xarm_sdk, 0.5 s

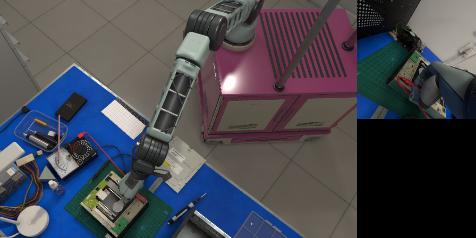R 748 710 43, 0 0 -100, 71 70 0, 0, tips 14 29 91, 16 46 92, 5 36 63, -8 34 55, -18 33 50. Camera 679 962 1098, -8 -45 -89, -100 7 6
arm.set_servo_cartesian([747.6, 709.7, 42.9, -179.7, 0.1, 134.7])
arm.set_gripper_position(0)
arm.move_thumb(14.4, 29.1, 90.6)
arm.move_index(15.6, 46.0, 92.4)
arm.move_middle(5.2, 36.3, 62.6)
arm.move_ring(-8.2, 33.9, 55.4)
arm.move_little(-17.8, 32.6, 50.3)

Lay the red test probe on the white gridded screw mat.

arm.set_servo_cartesian([747.3, 709.5, 48.1, -179.7, 0.1, 134.7])
arm.move_thumb(15.7, 38.2, 86.3)
arm.move_index(16.8, 38.7, 87.7)
arm.move_middle(5.2, 36.4, 57.5)
arm.move_ring(-8.2, 33.9, 51.0)
arm.move_little(-16.8, 32.6, 46.6)
